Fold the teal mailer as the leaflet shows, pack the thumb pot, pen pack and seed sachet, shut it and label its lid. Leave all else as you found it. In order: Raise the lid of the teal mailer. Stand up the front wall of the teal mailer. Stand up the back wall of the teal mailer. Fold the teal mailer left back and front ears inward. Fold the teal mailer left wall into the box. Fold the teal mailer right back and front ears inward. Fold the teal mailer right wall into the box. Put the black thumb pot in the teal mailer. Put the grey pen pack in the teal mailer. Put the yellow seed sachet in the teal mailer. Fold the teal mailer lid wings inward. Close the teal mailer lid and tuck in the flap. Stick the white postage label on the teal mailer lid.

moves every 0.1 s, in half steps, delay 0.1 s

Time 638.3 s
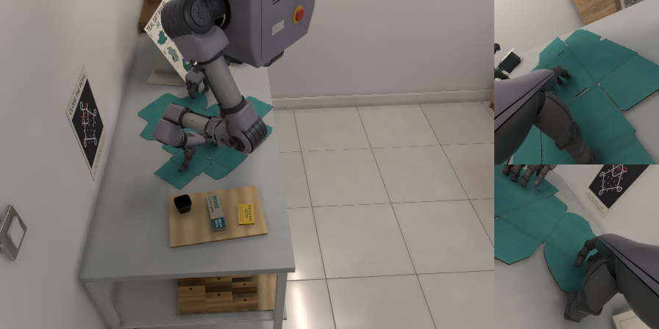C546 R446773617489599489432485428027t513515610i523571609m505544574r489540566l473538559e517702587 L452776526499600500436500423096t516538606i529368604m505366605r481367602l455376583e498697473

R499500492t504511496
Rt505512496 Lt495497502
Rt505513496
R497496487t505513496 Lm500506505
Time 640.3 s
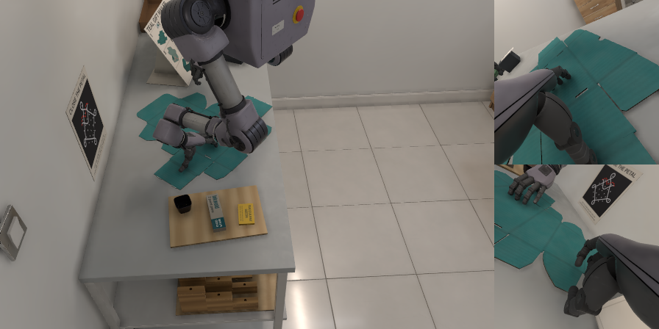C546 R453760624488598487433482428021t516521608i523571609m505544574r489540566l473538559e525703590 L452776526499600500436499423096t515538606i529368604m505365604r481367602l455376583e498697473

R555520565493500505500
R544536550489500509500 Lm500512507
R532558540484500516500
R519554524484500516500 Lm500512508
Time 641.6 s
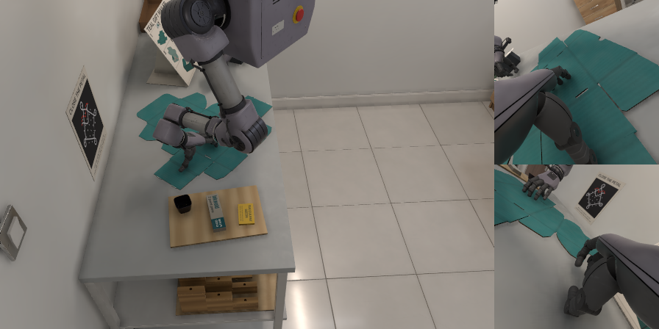C546 R463772636478595476435468431022t516521608i523571609m505544574r489540566l473538559e528696610 L452776526499600500436500423096t515538606i529368604m505366604r481367602l455376583e498697473

R439484439516498487500
R445492444513498488500 Lm500514509
R455506454511498491500
R469512469508498494500 Lm500515509
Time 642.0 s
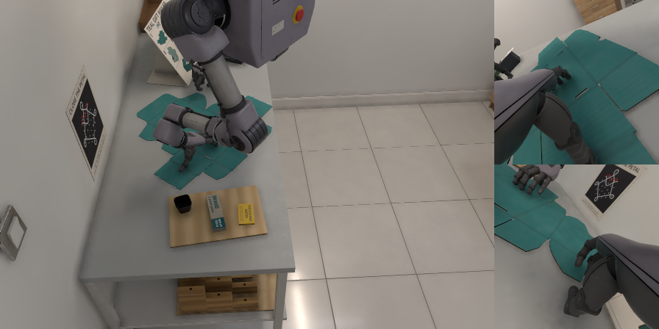C546 R451770624487598486434481427022t516521608i523571609m505544574r489540566l473538559e522701596 L452776526499600500436500423096t515538606i529368604m505366605r481367602l455376583e498697473

R486510483
hold
hold
L501500496m500515508
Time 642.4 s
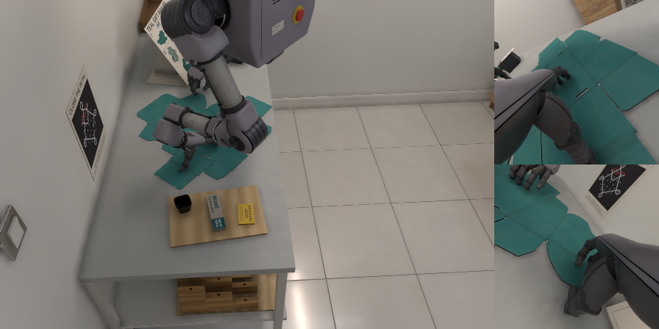C546 R448771621489599488434484426022t516521608i523571609m505544574r489540566l473538559e518701591 L452776526499600500436500423096t515538606i529368604m505366605r481367602l455376583e498697473

L497484497
R500500500 L473470514496496502500
L443464533496488502500t502502498m500505502
L426476550t503503498m500491495
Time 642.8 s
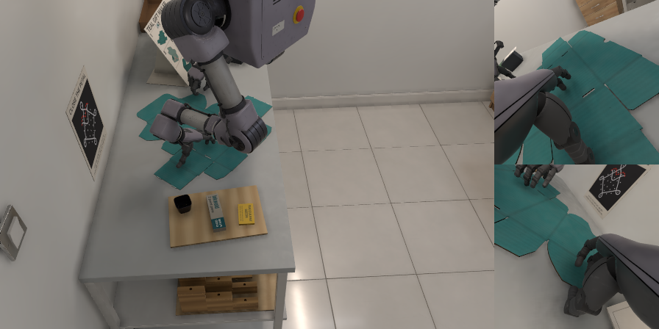C546 R448772621489599488434484426022t516521608i523571609m505544574r489540566l473538559e518702591 L448771528499600499438498422096t512534609i529368604m505380613r481367602l455376583e498698474

L421490559t503503498m500487493
L420498564500500500500
L420500564
L419500565m500498498
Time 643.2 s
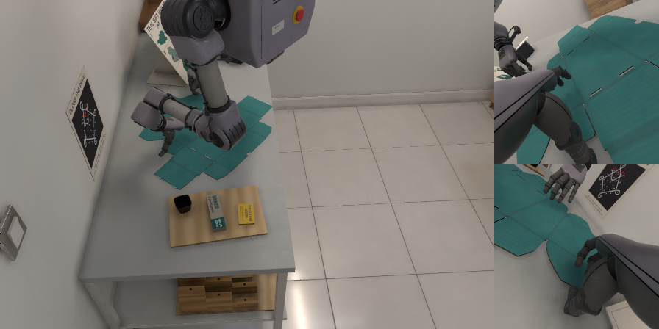C546 R448771621489599489434484426022t516521608i523571609m505544574r489540566l473538559e518701591 L431769541499600498440498420096t515537607i529368604m505368606r481367602l455376583e483703483

L423500563m500499499
L420500564
L427504559
L453520537
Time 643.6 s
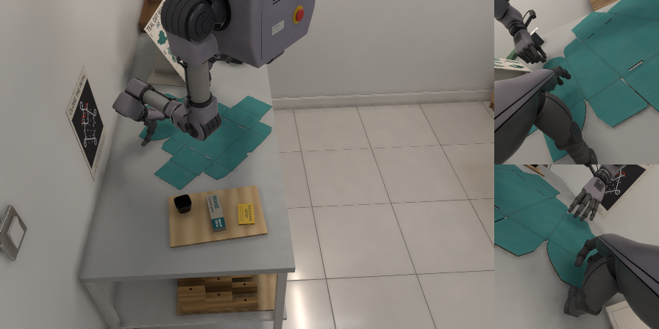C546 R448771621489599489434484426022t516521608i523571609m505544574r489540566l473538559e518701591 L413769554499600498440498420096t515538607i529368604m505367605r481367602l455376583e465705495

L485536511
L504536498
L504526498
L499518502
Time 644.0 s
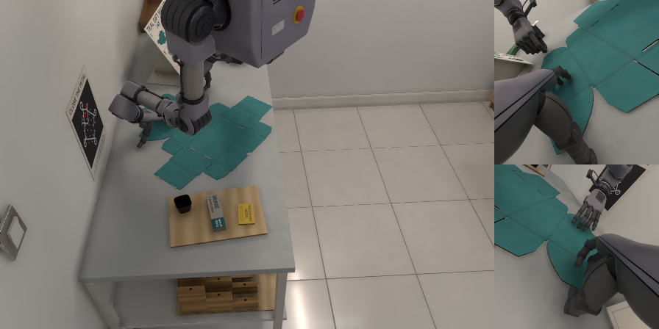C546 R448771621489599488434484426022t516521608i523571609m505544574r489540566l473538559e518701591 L410776557499600498440498420096t515538607i529368604m505366604r481367602l455376583e457704500

L500520500
Lm500502503
Lm500504504
L504514498m500504505
Lt499500500i500502502m500505506
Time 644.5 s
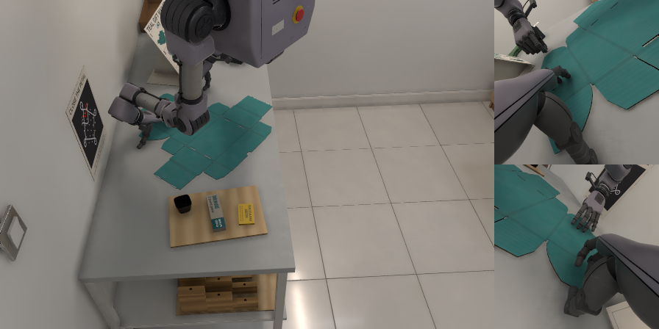C546 R448772621489599488434484426022t516521608i523571609m505544574r489540566l473538559e518701591 L409777558500600500439500421096t516538606i529367603m505364602r481367602l455376583e456704500

R502502501
R498516499 Lm500506506
R495530496 Li500502502m500507506
R498522496 Lm500507506
Lt498500500m500508507
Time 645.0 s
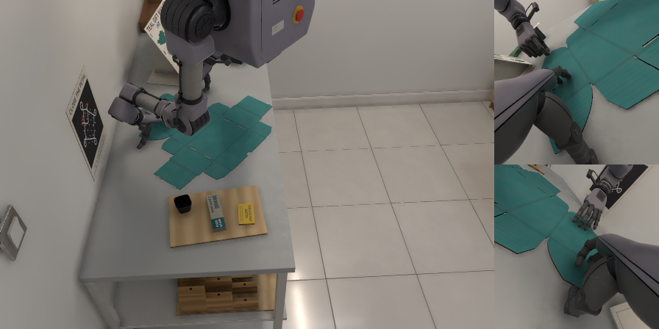C546 R447775620489599488434484426021t516521608i523571609m505544574r489540566l473538559e516701592 L409777558500600501439500421096t516538606i529367604m505364603r481367602l455376583e456704500

hold
Rt499499502 Lm500508507
R503506497 Lt498499500m500509507
R499504492 Li500502501
R494504485 Lm500510507
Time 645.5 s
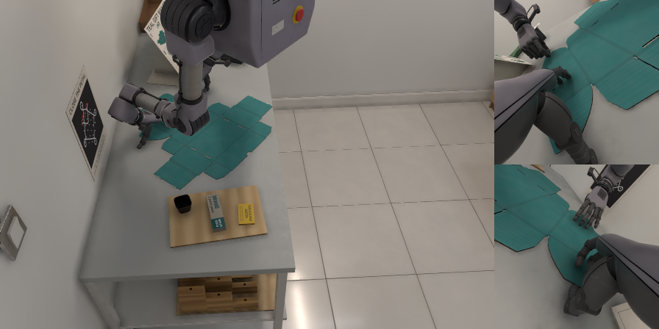C546 R447775620489599489434485426021t516522607i523571609m505544574r489540566l473538559e516701592 L409777558500600501439501421096t516538606i529368605m505364604r481367602l455376583e456704500

R488504480t499499502 Li500502501
R487504478t499499502
R491504482 Lm500511507
R494504485 Li500501501m500510508
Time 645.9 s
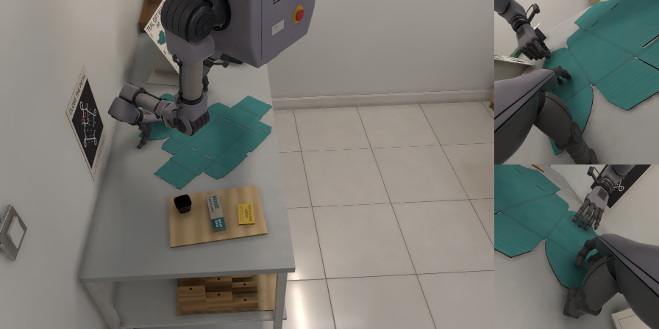C546 R445775618490599490434486426024t515519609i523571609m505544574r489540566l473538559e514701589 L409777558500600501439501421096t516538606i529369605m505365604r481367602l455376583e456704499

R497502487t499503500 Lt497499501m500510508
R496500489t500504500
R496496489497500500500t500505499 Li500500501m500511508
R496492489t501507499
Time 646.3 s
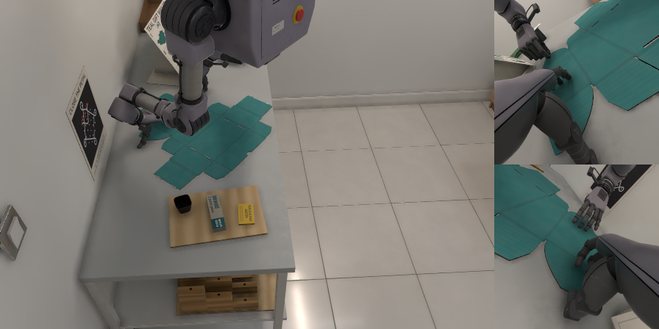C546 R445774617490599490434485426026t514516610i523571609m505544574r489540566l473538559e515701589 L409777558500600501439501421096t515538606i529369605m505365605r481367602l455376583e456704499

R496494492t501509498
Rt502510497 Li500500499
Rt503511497 Li500500499m500512507
R496498492t503512496
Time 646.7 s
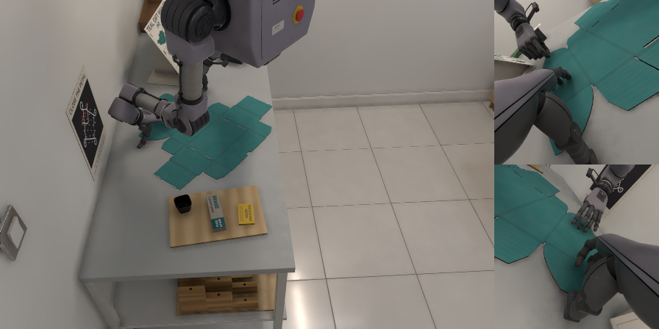C546 R445773617490599489434485426027t514515610i523571609m505544574r489540566l473538559e515701588 L409777558500600501439501421096t515538606i529368605m505366605r481367602l455376583e456704499

Rt503513496
Rt503514496
Rt503514497
hold
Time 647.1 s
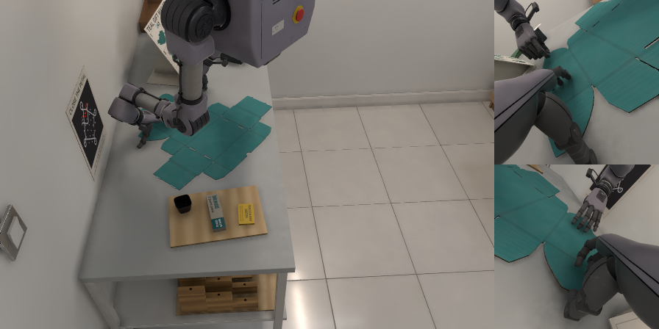C546 R445773617490599489434485426025t514517608i523571609m505544574r489540566l473538559e515701588 L409776558500600502439502420096t515538606i529368605m505368605r481367602l455376583e456704499

hold
R495496488 Lm500509507
R493492486t503512498
R492490485 Lm500508507
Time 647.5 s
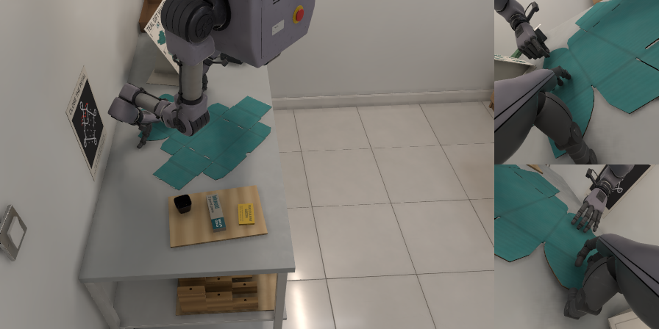C546 R444772617490599489434485426024t515519609i523571609m505544574r489540566l473538559e515701588 L409776558500600502439502420096t515538606i529368605m505368605r481367602l455376583e456704499

R492488485 Lt498499501
R491484482 Lm500507507
R490480481
R487478476 Lm500506507
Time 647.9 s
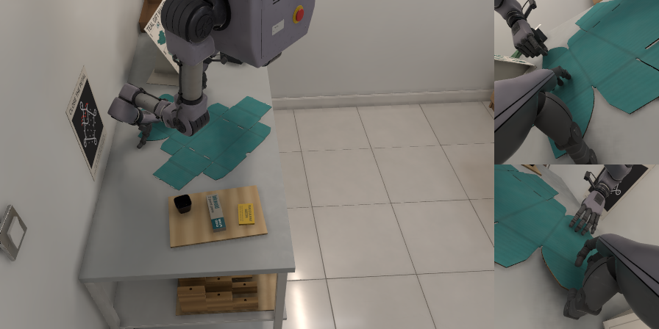C546 R444769617490599490434486426024t515518609i523571609m505544574r489540566l473538559e515702587 L409776558500600502439502420096t515538606i529368605m505369606r481367602l455376583e456704499

R483478473
R483480470 Lm500505506
R482484469t502513498
R481490466t502513499 Lm500504505
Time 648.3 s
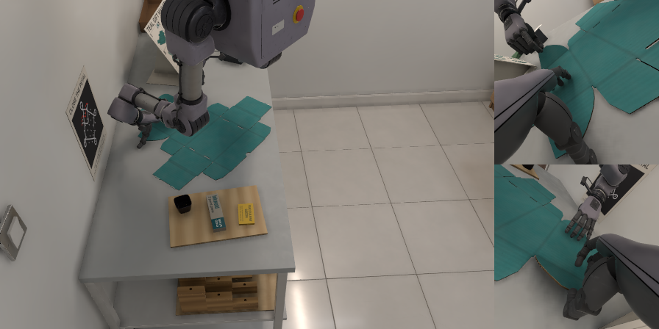C546 R442763614490599490434486426025t515518608i523571609m505544574r489540566l473538559e515702584 L409776558501600502439502420096t515538606i529368605m505369606r481367602l455376583e456704499

R483496467
R488502474 Lm500503505
hold
R496514483t501512501 Lm500503504
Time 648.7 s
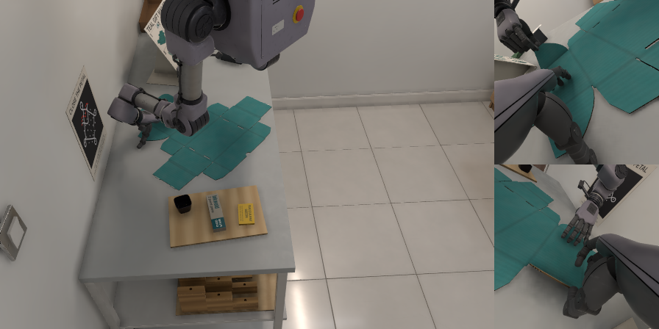C546 R440760612490599490434486426022t516521606i523571609m505544574r489540566l473538559e513702581 L409776558500600502439502421096t515538607i529368605m505368606r481367602l455376583e456704499

Lm500503504
Lm500503504
Rt499506502
R500516487t499502504 Lm500503504
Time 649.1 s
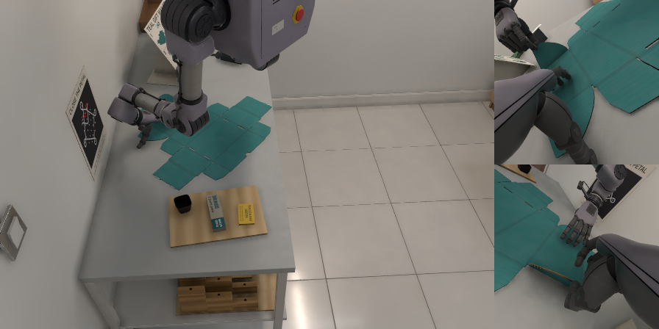C546 R439760611490599490434486426014t518529604i523571609m505544574r489540566l473538559e513702580 L409776558500600502439502420096t515538607i529368605m505367606r481367602l455376583e456704499

R510502501t498498505
R523488516t498495507 Lm500503504
R539494541497502503500t498494505 Lm500503504
R554506564496502505500t499493501 L505514497
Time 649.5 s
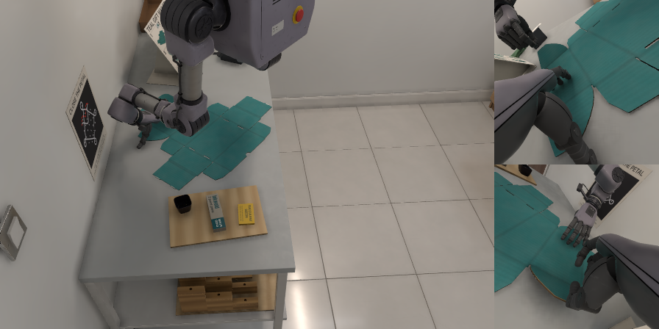C546 R442758613489599489434484426015t516528608i523571609m505544574r489540566l473538559e515702582 L409776558500600502440501420096t515538607i529368605m505366605r481367602l455376583e456704499

R562514573495500503500 L505502497
R559516570495500503500 L507486495t499499500
R554522566495500506500 L517470480t501500500
R549530560494500508500t501499500 L527460462m500500499
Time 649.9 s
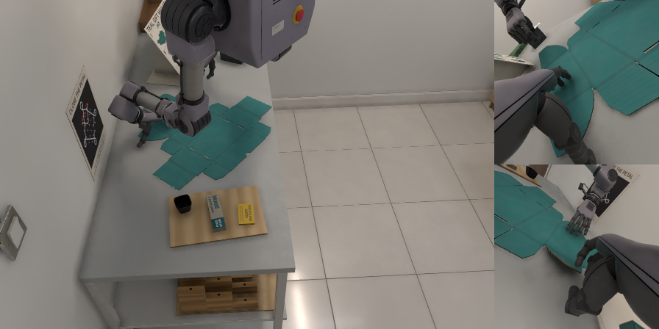C546 R454761629487598485434480427021t515522609i523571609m505544574r489540566l473538559e525702596 L410774557499600499440499420096t513537607i529368605m505369609r481367602l455376583e457704499

R538546545487500512500 L544474445m500498497
R524558531481500516500 L558494434499498502500m500497497
R514542517488500511500 L567502426m500498498
L567504426498498499500
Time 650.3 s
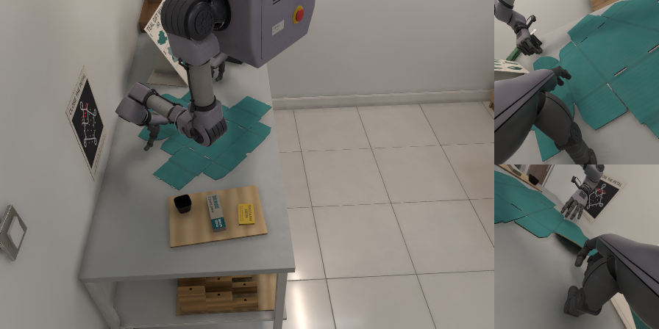C546 R461771638478594475437466430022t516521609i523571609m505544574r489540566l473538559e525696610 L421769545498600498441497420096t515537607i529368605m505367606r481367602l455376583e469705489

L569504425t501501499m500500499
R501502498 L570502426
L570502426500498500500
L570502426
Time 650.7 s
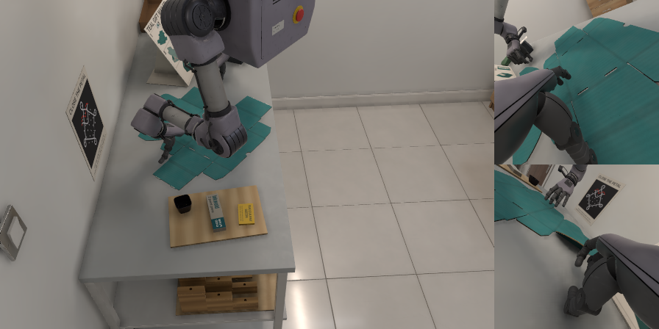C546 R461772638477594475437466430022t516521609i523571609m505544574r489540566l473538559e524695612 L436769529498600498441497419096t515538607i529368605m505367605r481367602l455376583e484702474

L570504426
L565506429500498500500
L544518454
L516532484
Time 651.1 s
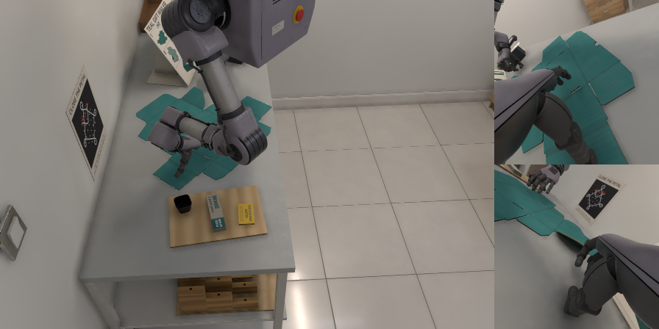C546 R461772637477594475437466430022t516521609i523571609m505544574r489540566l473538559e524695612 L451771513498600498443497418096t516538607i529368605m505367605r481367602l455376583e497694459

L499532502
L497524500
L501518498
L501520498
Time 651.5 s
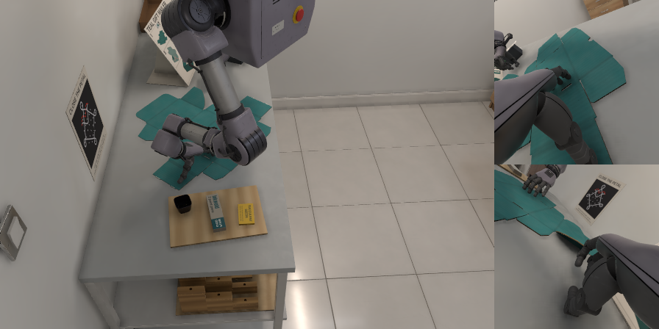C546 R461772638477594475437466430022t516521609i523571609m505544574r489540566l473538559e524695612 L451776513498600499443498418096t516538606i529368604m505365603r481367602l455376583e497693458

hold
L503516500t499500500m500502504
Lm500503504
hold
Lm500504505
hold
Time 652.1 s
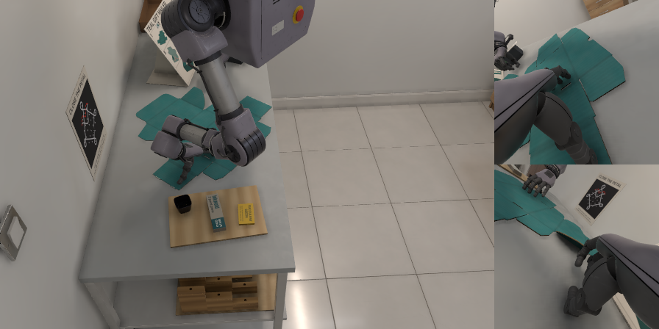C546 R461772637477594475437466430022t516521609i523571609m505544574r489540566l473538559e523695612 L451776513498600500443499418096t516538606i529367604m505365603r481367602l455376583e496693457

Li500501502m500504506
R502498504 Lm500505506
Lt499499500m500505506
Li500502501m500506506
hold
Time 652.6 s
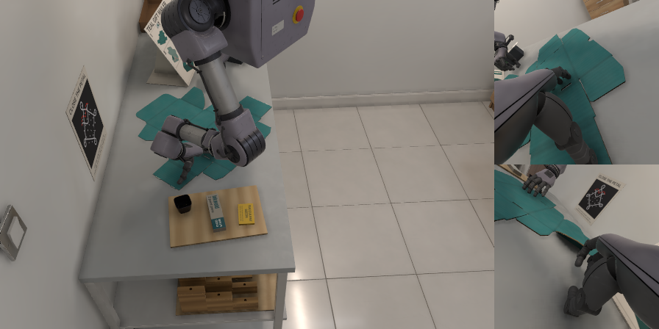C546 R461772638477594475437466430022t516521609i523571609m505544574r489540566l473538559e523695612 L451776513499600500443499418096t516538606i529368605m505365604r481367602l455376583e496693457

L503518500494500500500m500506506
Rt502501501i500503502
Rt521512503i501517507m500500513r500499505l500500501 Lt498499501m500507507
Rt542533498i504543505m500522542r500504527l500500514
Rt547553484i505556494m500573547r497541552l497518538
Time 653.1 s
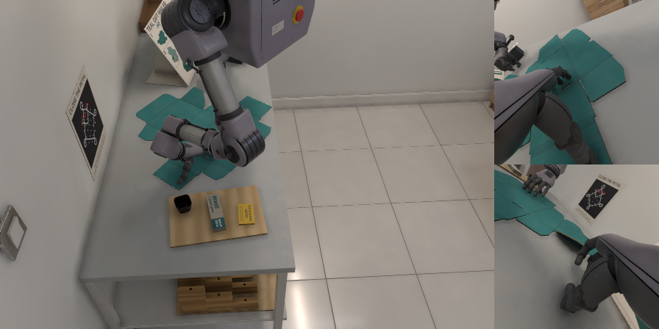C546 R461772638477594475437466430021t528526612i524582615m505543582r489540569l473537560e523695612 L451776513499600500443500418096t516538606i529368605m505365605r481367602l455376583e496693457

Rt527563468i505548486m500603516r492594534l488561539 Lm500508506
Rt501553467m500583489r491598503l484578515
Rt488532479i501510492m500540480l486566488
Rt487514492i500504496m500513489r499512492l495525488 Lm500509506
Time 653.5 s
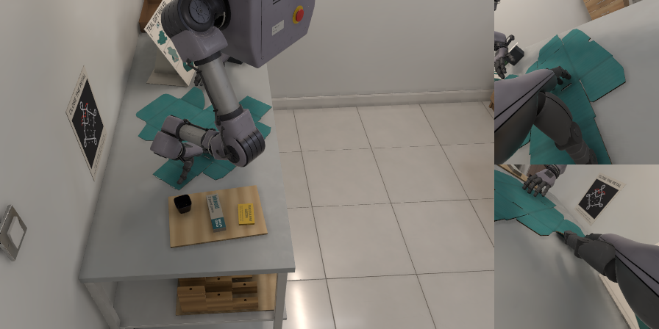C546 R461772638477594475437466430031t566595580i530638603m505644610r481633608l460603600e523695612 L451776513499600500443500418096t515538606i529368605m505365605r481367602l455376583e496693457

Rt494500503i500496503m500484511r501493505l499506495
Rt493490512i498484513m500432519r505450520l504481512
Rt487483516i498479516m500396487r508409493l513440508 L503518500i500500499
Rt479482513i497477515m500414445r507411456l516421476 Lm500510507
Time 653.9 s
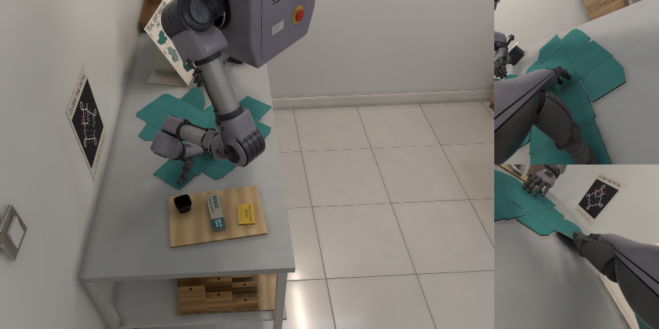C546 R461772638477594475437466430006t554596584i529630610m505605626r484609619l459607598e523695612 L451776513499600500443500418096t515538606i529368605m505365604r481367602l455376583e496693457

Rt482487508m500458441r503450441l512441456
Rt489492503i499491504r500489459
Rt496495502m500500491l500498483
Rt498497502r500500495l500500494
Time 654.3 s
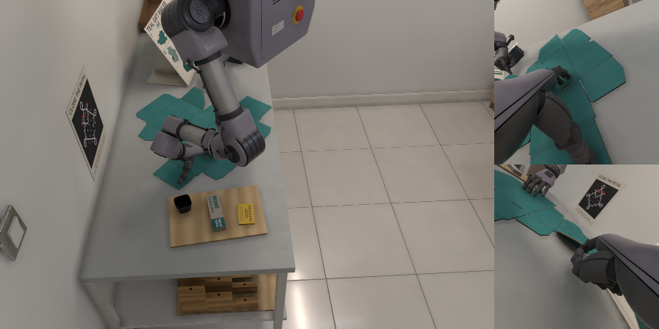C546 R461772638477594475437466430000t534580594i526610621m505540566r489538562l474535560e523695612 L451776513499600500443500418096t515538606i529368604m505365604r481367602l455376583e496693457

R500508500497500503500r500500497l500501495 Lm500511507
R495526493495500506500t499500500
R484534481492500506500r500500499
R467526462493500505500 Lt498498501
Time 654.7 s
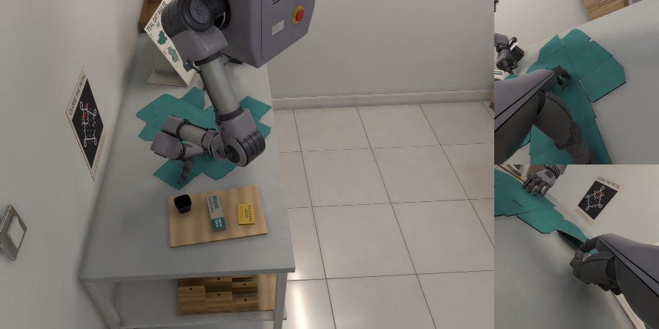C546 R460776636475593472438462431000t533578596i526610621m505540564r489538559l473536555e520693614 L451776513499600500443500418096t515538606i529368604m505366604r481367602l455376583e496693457

R459514455497500503500t500500499
R467508462 Lm500511508
R475502474 Lm500512508
R475500477
